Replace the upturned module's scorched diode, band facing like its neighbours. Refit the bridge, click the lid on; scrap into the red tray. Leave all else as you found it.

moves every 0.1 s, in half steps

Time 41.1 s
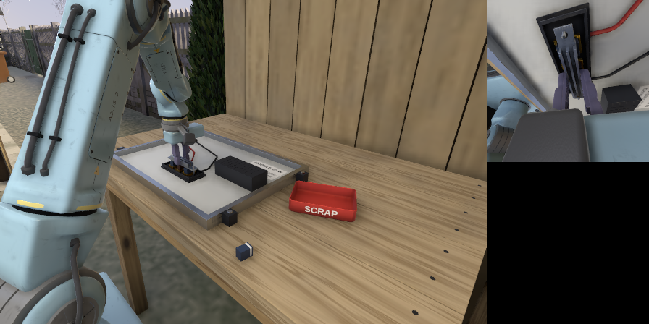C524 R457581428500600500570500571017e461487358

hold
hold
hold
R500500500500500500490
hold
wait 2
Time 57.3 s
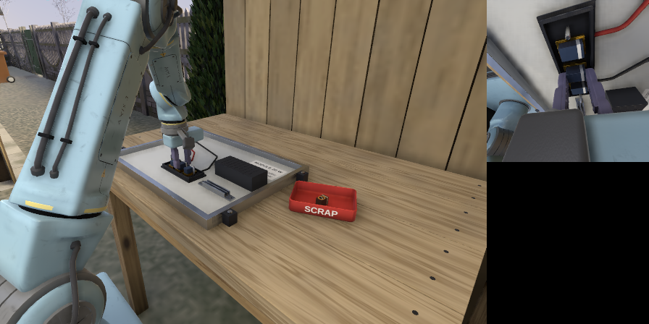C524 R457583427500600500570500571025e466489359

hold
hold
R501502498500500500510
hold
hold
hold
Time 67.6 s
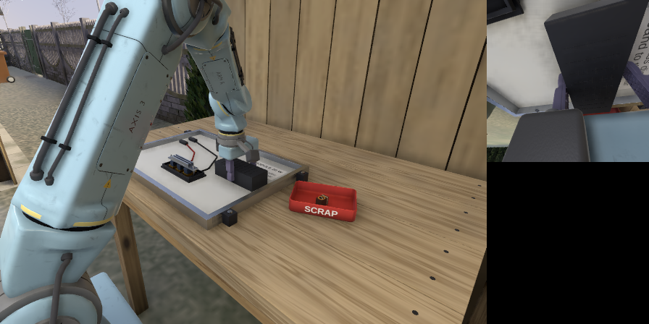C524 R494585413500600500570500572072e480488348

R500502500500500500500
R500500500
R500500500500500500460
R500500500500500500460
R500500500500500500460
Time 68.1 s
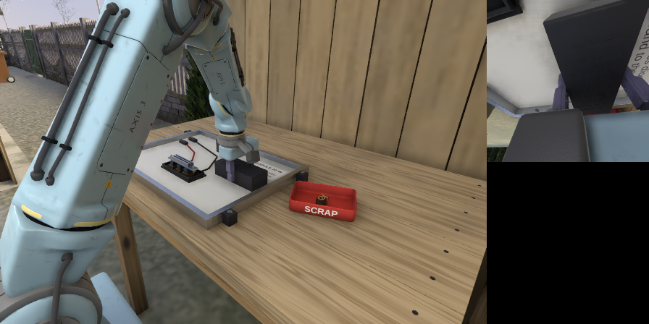C524 R494586413500600500570500572058e480488348

R500500500500500500460
R500500500500500500490
R500500500500500500490
R500500500500500500490
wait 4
R500484500
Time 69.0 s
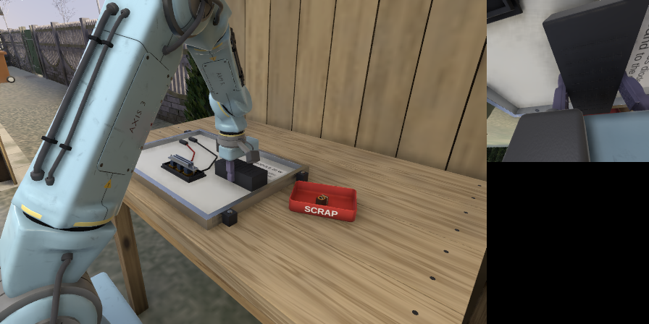C524 R494586413500600500570500572057e480488348

R499466502
R487442502
R471430508
R437446517
R407476526
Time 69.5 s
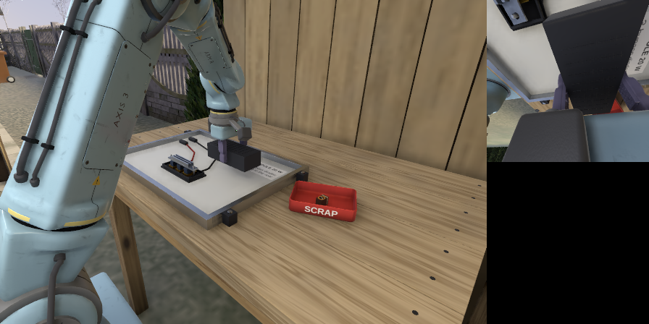C524 R487572415500600500570500571057e473484344

R387492531
R385498530
R393502528
R406508525
R437526517
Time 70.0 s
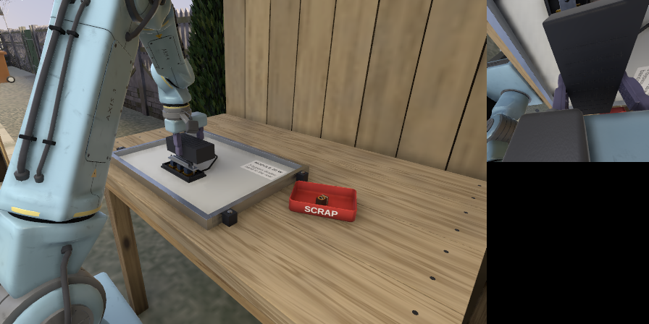C524 R458572423500600500570500572057e464484351

R470544509
R492542503
R497528501
R500512500
hold
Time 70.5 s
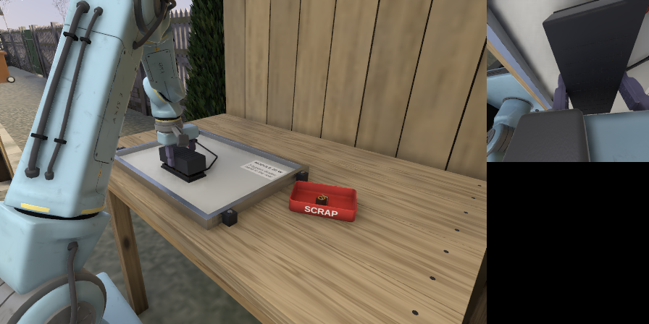C524 R454580424500600500570500572057e464487356

R501500498
hold
R500500500
R500506500
R500512500
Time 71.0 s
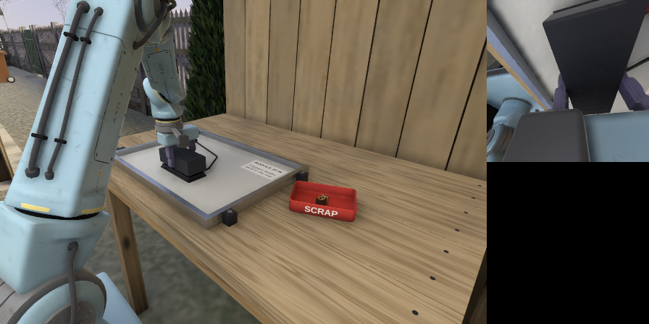C524 R454581424500600500570500572057e464487356

R500514500
R498514499
R499510497
R501506498
R500502500
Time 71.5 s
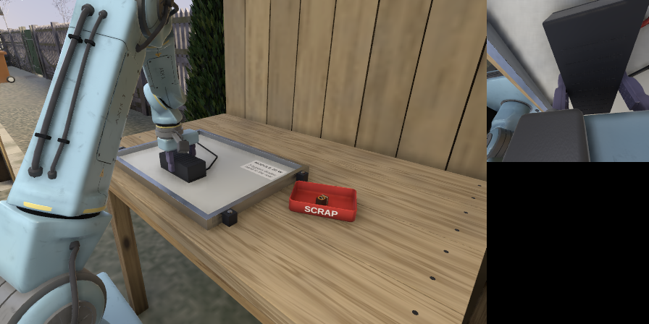C524 R454584424500600500570500572057e465488357

hold
R500500500500502500500
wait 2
R501510498
R501518498
R501524498
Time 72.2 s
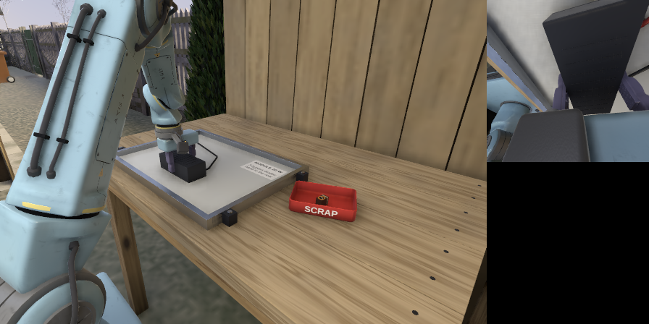C524 R454584424501600501570499571057e465487357

R501526498
R501528498
hold
hold
R501510498
R501498498
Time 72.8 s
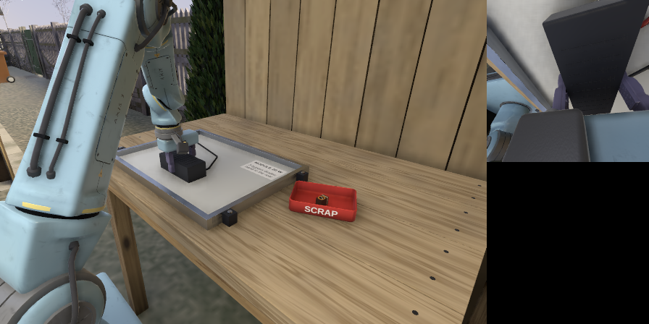C524 R454585424501600501570499571057e464488357

R499494497
hold
hold
R500500500500500500500
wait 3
R500500500500500500515
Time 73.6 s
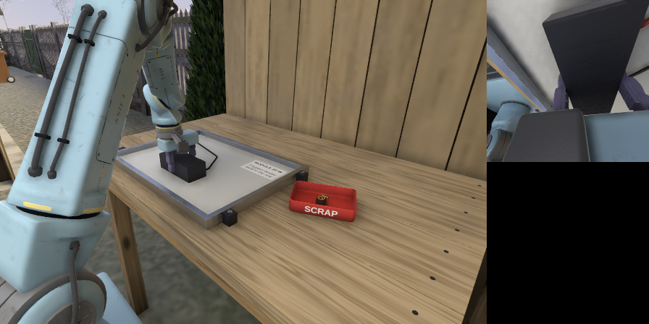C524 R454584424500600501570499571057e465488357

hold
hold
hold
R499494497
R496478495
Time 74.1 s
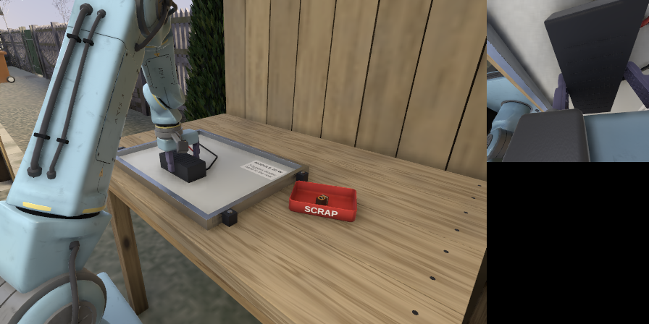C524 R453583423500600501570499571072e464487357

R494456490
R496430487497500501500
R499408477
R496402460500500500500
R497412444
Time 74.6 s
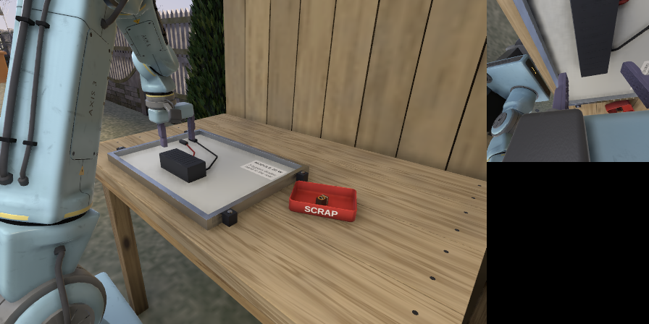C524 R452562416500600500570499571072e459480344

R497436440
R498464447
R500484466
R500498487
R500502496
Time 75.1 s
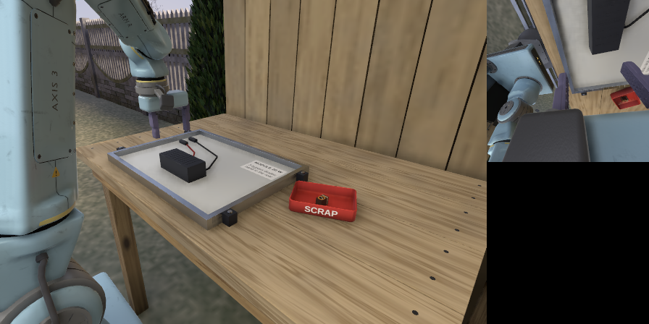C524 R452555407500600500570500571072e452475330

hold
hold
hold
hold
hold
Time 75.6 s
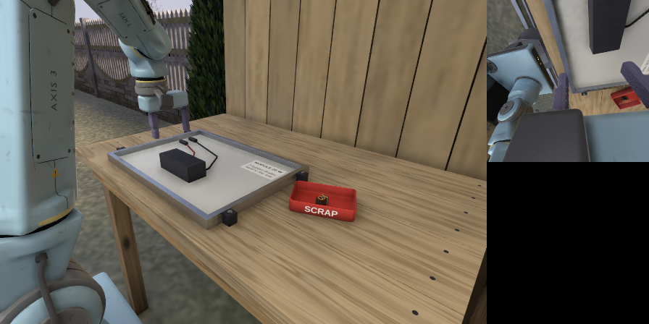C524 R452555406500600500570500571072e452475330

hold
hold
hold
hold
hold
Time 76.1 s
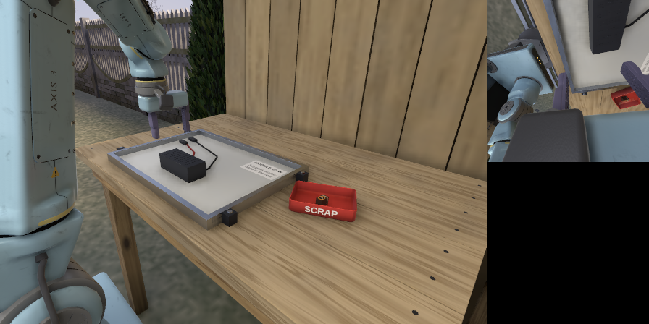C524 R452555406500600500570500571072e452475330

done
